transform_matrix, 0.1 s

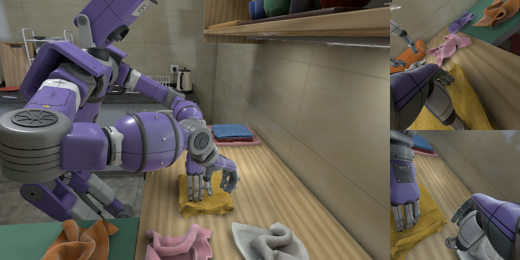R 465 -308 123, 0 0 -100, 88 48 0, 35, tips 15 22 124, 21 72 125, 4 72 125, -12 72 121. L 406 -166 21, 0 -2 -100, 3 100 -2, 96, tips 15 12 123, 21 -107 124, 4 -106 126, -13 -107 122. Base. Camera 333 -838 528, 11 92 -38, 99 -10 4
right matrix: -0.484 0.875 0.002 0.465 0.875 0.484 0.002 -0.308 0.001 0.003 -1.000 0.123; gripper: 0.035; thumb: 0.015 0.022 0.124; index: 0.021 0.072 0.125; middle: 0.004 0.072 0.125; ring: -0.012 0.072 0.121
left matrix: -1.000 0.028 0.004 0.406 0.028 0.999 -0.016 -0.166 -0.005 -0.016 -1.000 0.021; gripper: 0.096; thumb: 0.015 0.012 0.123; index: 0.021 -0.107 0.124; middle: 0.004 -0.106 0.126; ring: -0.013 -0.107 0.122
base: 0.000 0.000 0.000

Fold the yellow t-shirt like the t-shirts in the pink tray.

right matrix: -0.484 0.875 0.002 0.466 0.875 0.484 0.003 -0.309 0.001 0.003 -1.000 0.122; thumb: 0.015 0.022 0.125
left matrix: -1.000 0.028 0.001 0.405 0.028 1.000 -0.010 -0.165 -0.002 -0.010 -1.000 0.018; thumb: 0.016 0.009 0.123; index: 0.021 -0.106 0.124; middle: 0.004 -0.108 0.125
